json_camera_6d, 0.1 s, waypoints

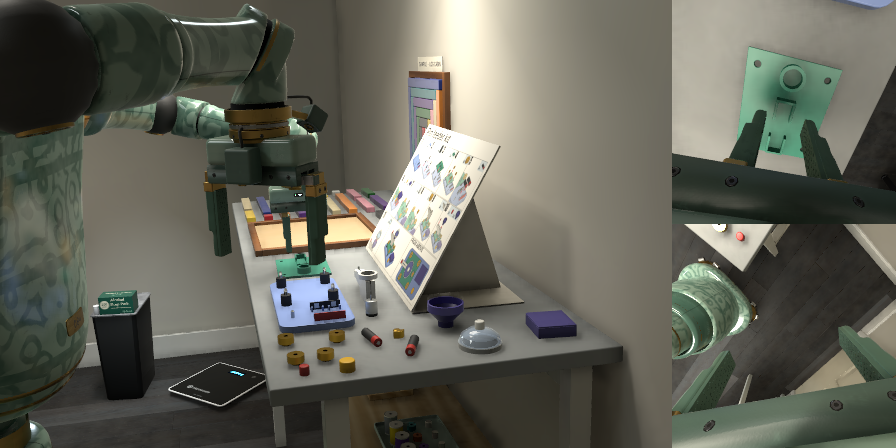R -74 26 789, 5 97 22, 89 6 -46, 110. L -70 42 1464, 5 97 23, -99 8 -12, 37. Base. Camera 414, -5 -97 -22
{"right": {"position": [-0.074, 0.026, 0.789], "rotation": [0.459, -0.217, 0.861, 0.887, 0.057, -0.458], "gripper": 0.110}, "left": {"position": [-0.070, 0.042, 1.464], "rotation": [0.132, 0.219, -0.967, -0.990, 0.083, -0.116], "gripper": 0.037}, "base": [0.000, 0.000, 0.000]}

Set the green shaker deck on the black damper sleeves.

{"right": {"position": [-0.074, 0.026, 0.789], "rotation": [0.452, -0.228, 0.862, 0.890, 0.053, -0.453], "gripper": 0.110}, "left": {"position": [-0.068, 0.071, 1.470], "rotation": [0.139, 0.218, -0.966, -0.988, 0.091, -0.122], "gripper": 0.037}, "base": [0.000, 0.000, 0.000]}
